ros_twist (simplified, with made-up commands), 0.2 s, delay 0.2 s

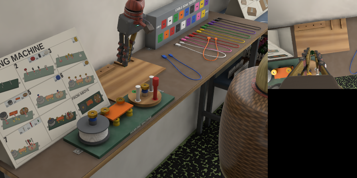R 574 81 134, 21 -3 -98, -14 -99 0, 14. Base. Camera -178 1136 761, 48 -71 -51, -83 -56 0

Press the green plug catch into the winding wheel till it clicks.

twist: {linear: {x: -0.112, y: 0.059, z: -0.007}, angular: {x: 0.00, y: 0.00, z: 0.01}}
gripper: {position: 0.000}
cmd_vel: {linear: {x: 0.000, y: 0.000}, angular: {z: 0.00}}
